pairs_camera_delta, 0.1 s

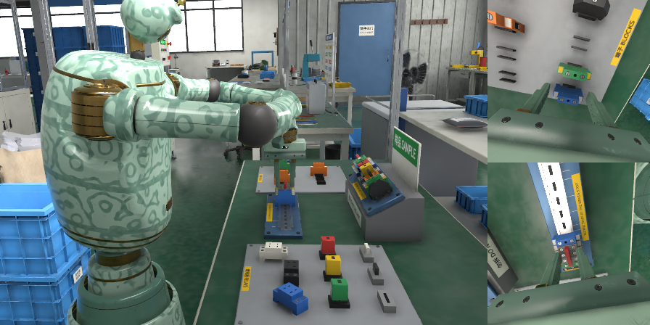R 115 56 1175, 3 97 25, -100 1 8, 29. L 141 -13 1541, 3 96 26, -100 1 8, 70. Base. Camera 427, -3 -97 -26

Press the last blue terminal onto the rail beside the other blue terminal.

R: position x=+0 y=+0 z=+0 rotation rx=+0.1 ry=+0.0 rz=+0.0 | L: position x=+1 y=+15 z=+4 rotation rx=+0.0 ry=+0.0 rz=-0.1 | base forward=+0 left=+0 turn_left=+0.0
